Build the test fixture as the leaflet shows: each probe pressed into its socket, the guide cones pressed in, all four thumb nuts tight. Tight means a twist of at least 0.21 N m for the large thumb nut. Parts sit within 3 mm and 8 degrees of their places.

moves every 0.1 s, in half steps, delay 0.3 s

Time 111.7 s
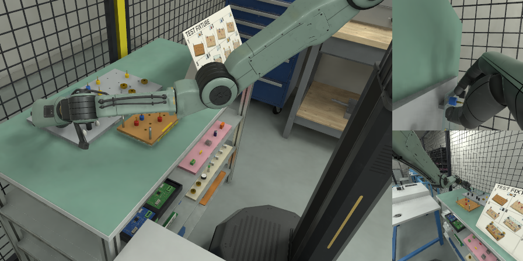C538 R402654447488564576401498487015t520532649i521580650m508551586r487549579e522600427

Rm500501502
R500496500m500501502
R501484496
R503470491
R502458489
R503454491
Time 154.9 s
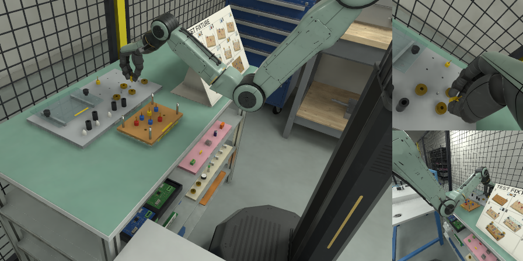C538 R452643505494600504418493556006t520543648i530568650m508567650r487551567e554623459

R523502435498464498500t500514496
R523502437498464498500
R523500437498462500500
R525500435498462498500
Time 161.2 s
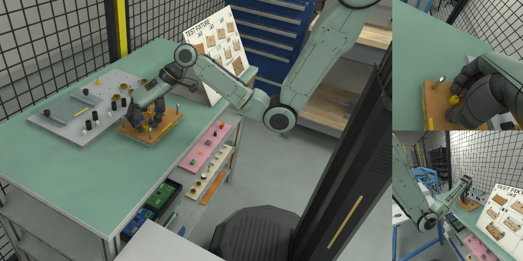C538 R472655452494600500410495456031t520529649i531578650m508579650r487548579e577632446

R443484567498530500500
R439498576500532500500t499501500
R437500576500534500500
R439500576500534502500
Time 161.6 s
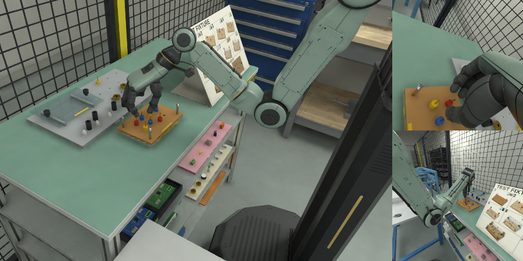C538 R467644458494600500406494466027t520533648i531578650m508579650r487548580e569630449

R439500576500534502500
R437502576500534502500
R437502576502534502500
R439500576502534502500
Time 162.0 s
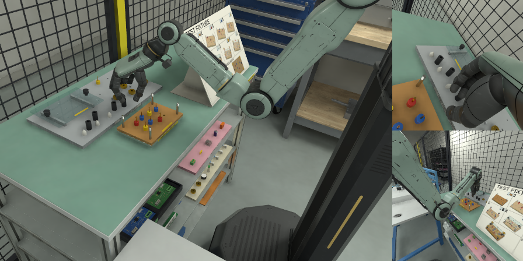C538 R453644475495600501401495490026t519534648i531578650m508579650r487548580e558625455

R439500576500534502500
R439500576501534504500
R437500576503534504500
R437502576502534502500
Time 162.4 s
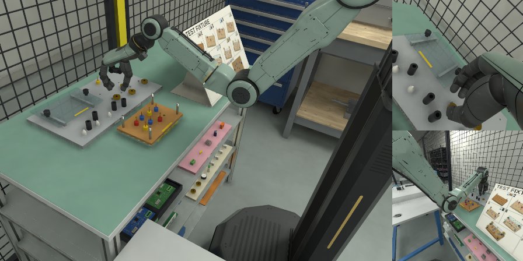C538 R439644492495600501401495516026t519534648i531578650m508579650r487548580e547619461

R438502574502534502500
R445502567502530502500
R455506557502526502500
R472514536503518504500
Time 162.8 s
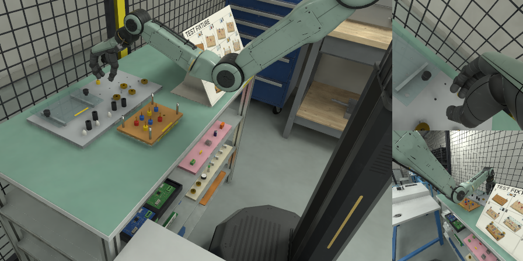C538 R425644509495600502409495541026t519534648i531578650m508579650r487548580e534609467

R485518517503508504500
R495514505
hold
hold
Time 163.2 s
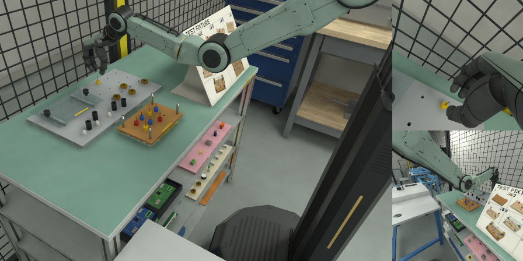C538 R416646521496600503419495558026t519534648i531578650m508579650r487548580e524597472

hold
R498516500500502500500
R498532500
R500538500
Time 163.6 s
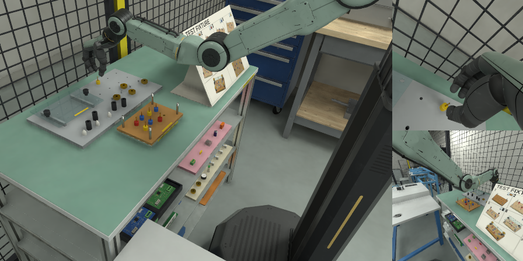C538 R415648522495600504419494559026t519534648i531578650m508579650r487548580e524597472

R500538500
R500532500
R500522500
hold
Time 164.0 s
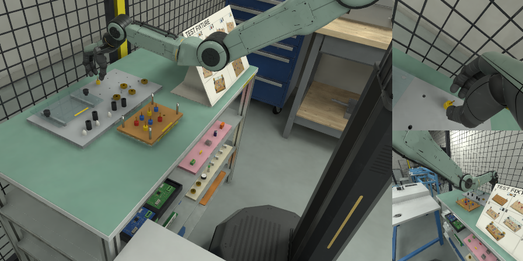C538 R415653522495600504420494559026t519534648i531578650m508579650r487548580e524596472

R500502500
Rt500501500m500499500
Rt500504500i500496500m500495500
hold
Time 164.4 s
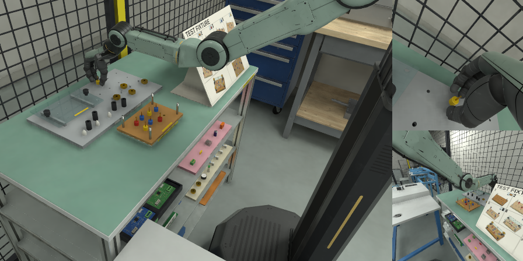C538 R414658522495600504420494559026t519534648i531578650m508579650r487548580e523596472

Rt500504500i500496500m500495500
Rt500504500i500496500m500495500
Rt500504500i500496500m500495500
Rt500504500i500496500m500495500
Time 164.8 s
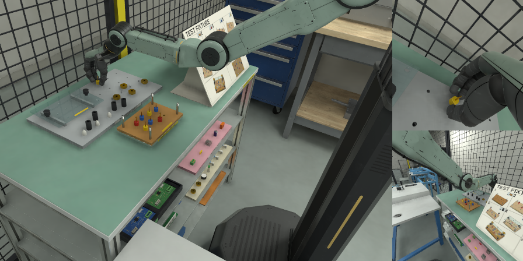C538 R415658522495600504420494559020t519536648i531575650m508575650r487548580e523596472

Rt500504500i500496500m500495500
Rt500499500i500496500m500499500
Ri499496500m500501499
hold
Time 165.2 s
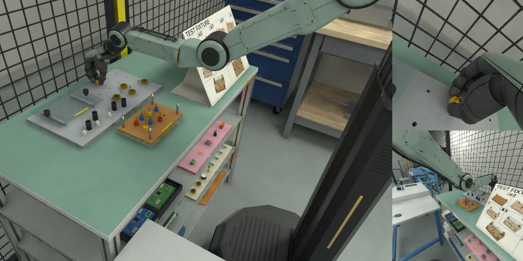C538 R415659522495600504420494559011t519540649i531571650m508569650r487548580e523596472

Rt500508498i499499499m500496498r500500499
Rt501513497i499497498m500493498r500500496
Rt501509498i500499499m500495499
Rt501509498i499497499m499495499r500500496
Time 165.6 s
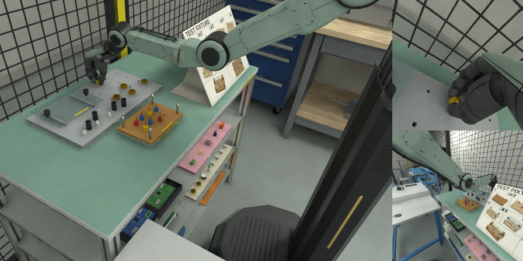C538 R414658522495600504420494559010t519539649i531567650m508569649r487548580e523596472

Rt501510497i499496499m499494498r500500497
Ri499495499r500500497
Rt501511497r500501497
Ri499495498m500494497r500501497
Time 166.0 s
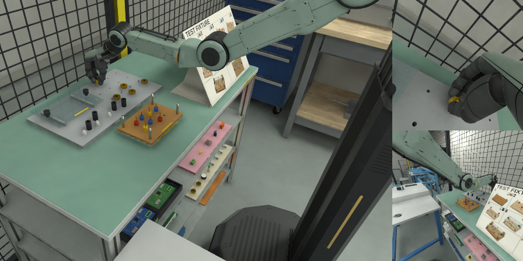C538 R415659522495600504420494559007t520542649i531568650m508568650r487549575e523596472

R500498500r500501497
R500488500
R502474500r500501498
R507458495
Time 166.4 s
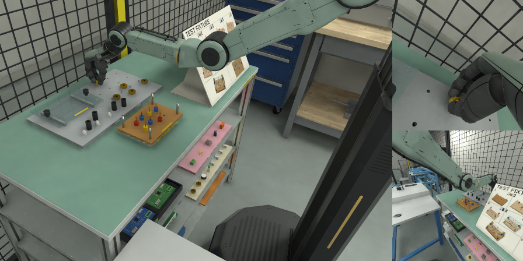C538 R415659522495600504420494559006t520542649i531568650m508567650r487549571e523596472

R514452489r500501498
R533464478t500512496m499493497r500501499
R549482467t501514496i499494498
R560490459t501515495m499492496
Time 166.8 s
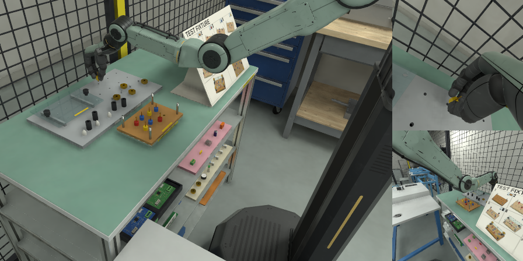C538 R416652521495600504420493559006t520542649i530568649m508567650r487551569e525598471

R569490453
R574490448
R578492445
R580492445
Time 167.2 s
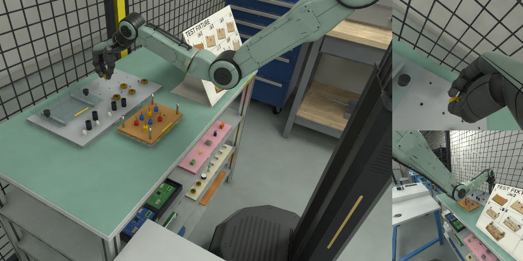C538 R427647513494600504420493559006t520543648i531568650m508567650r487551568e534608466

R581492445
R581492443
R579492443
R580490445
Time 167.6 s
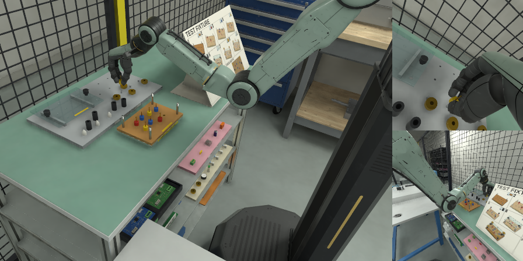C538 R444645502494600504420492559006t520543648i531568650m508567649r487551568e548620458

R581492445
R581492443t500514496
R579492443
R576494448
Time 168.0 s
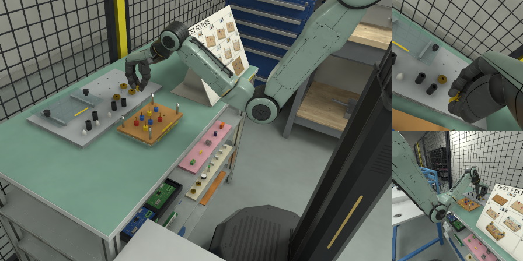C538 R462642489494600504420492559006t520543648i531568650m508567649r487551568e563628451

R567504453
R552514464
R529522481
R509524492
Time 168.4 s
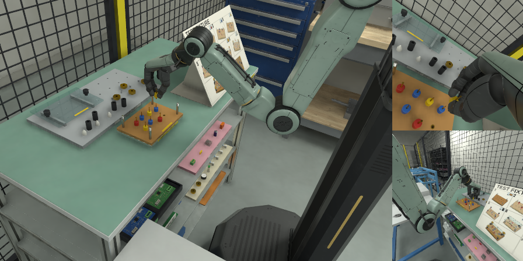C538 R480641477494600504420492559006t519543649i531568650m508567649r487551568e579632445

R500516498
hold
R500500500
hold
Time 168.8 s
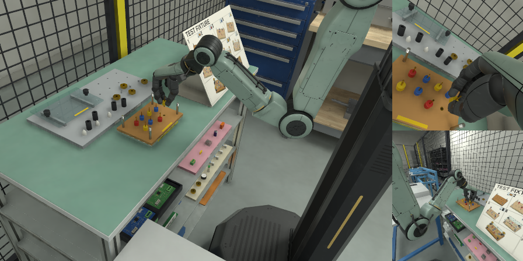C538 R485645473495600504420493559006t519543649i531568650m508567649r487551568e588633442

R500506500
R500522500500500498500
R500536500
R500536500502500500500
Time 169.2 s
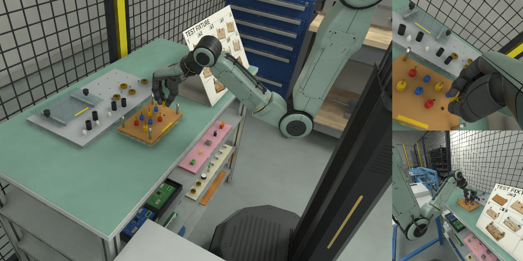C538 R485646473495600504420493559006t519543649i531568650m508567649r487551568e588633442

R502530500
R502520500
R500514500
R500512500
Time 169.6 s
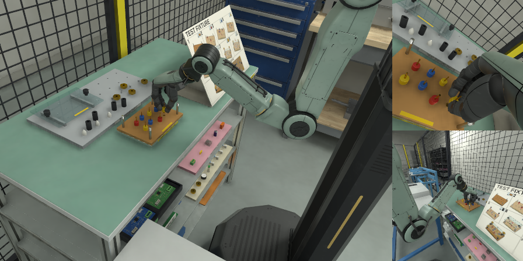C538 R485653473496600504420494559006t519543649i531568650m508567649r487551568e591633442

R502512500
hold
Rt499513496
hold
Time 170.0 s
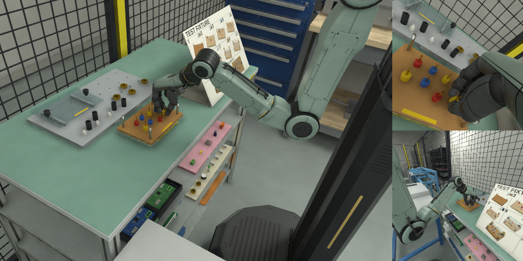C538 R485655473495600505420493559005t519543649i531568650m508567649r487551568e592633441

hold
R502514500t500516494i499493498m500491496
R502518500t501521492i498491497m500489495
R504522499t501522492m499488495
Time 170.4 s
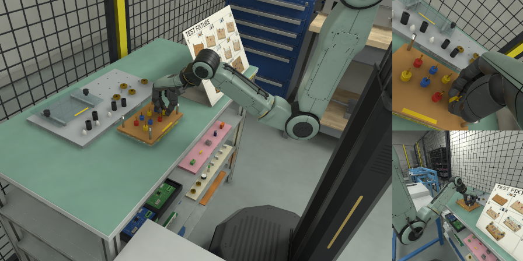C538 R485655473495600505420493559005t519543649i531567649m508567649r487551568e593633441

R504526499i498491496m499488494
hold
Rt503522492i498490496m500489495
hold
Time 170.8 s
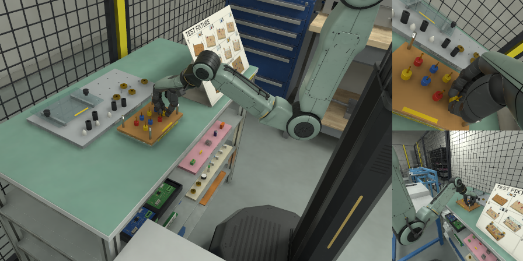C538 R485657473495600505420493559004t519544648i531567650m507567649r487551568e593633441

hold
R502512498
R502504498t502517494i498492497m499491496
Rt501506498i499497499m500497499
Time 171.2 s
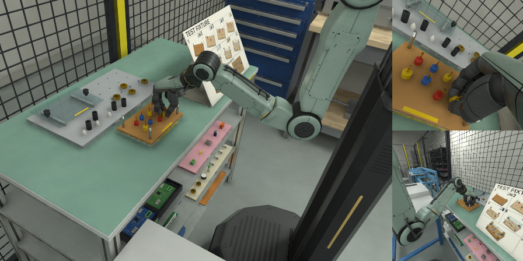C538 R485657473495600505420493559004t519544648i531567649m508567649r487551568e594634441

R502502500t500499500i500501500m501500500
Rm500501500
Rt500499500
Ri500500499m500501500
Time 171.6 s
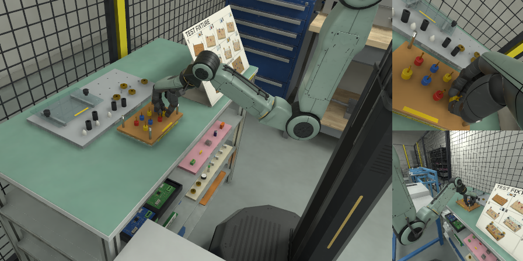C538 R485657473495600505420494559006t520543648i531568650m508568650r487551568e593634441

Rt499497500i500503500m500503500
Rt499492500i500507500m500509500r500499503
Rt499489500i500510500m500512499r500498507
Rt500488501i499507500m500508500r500497508
Rt500490501i499503501m500502501r500499507
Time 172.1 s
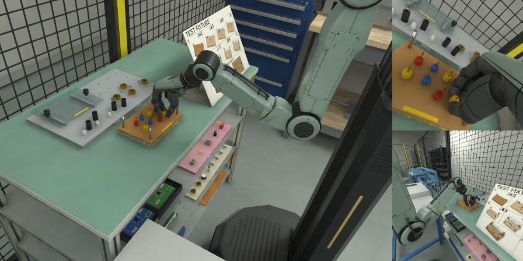C538 R486657473496600505420494559011t520542648i531571649m508571650r487551568e594634441

Rt500492501m500499501r500499505
Ri500499500r500500503
R500504498t500495501r500500502
Rt500496501
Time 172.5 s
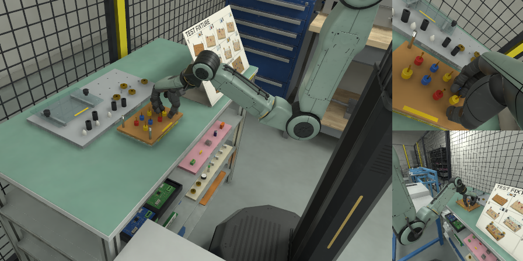C538 R486657473496600504420494559029t519532648i531580650m508580650r487549577e593634441

Rt501497501
hold
R500500500i500502500m500501500
R500482500t501498501
R498460500i500501500
R479442508t500503500
R456438516
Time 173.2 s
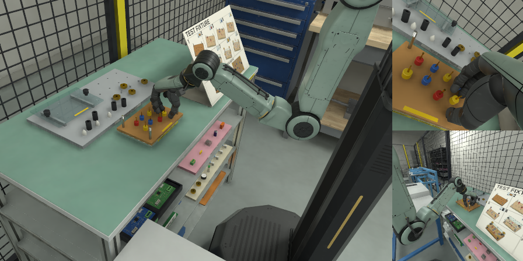C538 R486656473496600504420494559030t519530649i531579650m508579650r487549580e593634441

R429458525t500503500
R408482531
R400492534
R400494534498500500500
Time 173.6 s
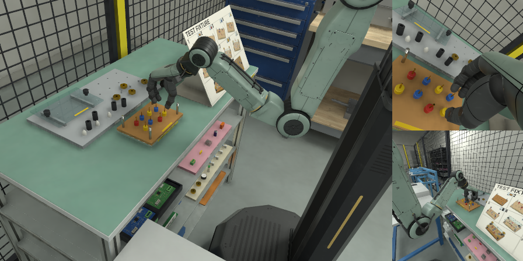C538 R481645475495600505420493559031t520530649i531580650m508580650r487549580e584633443

R408498533
R422502528
R448510517
R473516509501502504500
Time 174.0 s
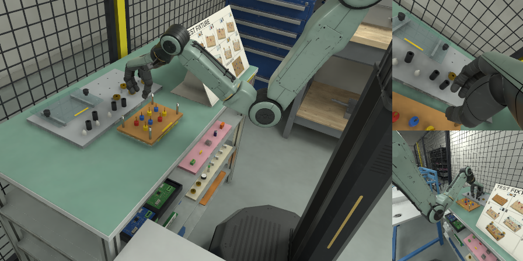C538 R460643482497600503420495559029t520532649i531580650m508580650r487549580e562628448

R491514504
hold
hold
hold
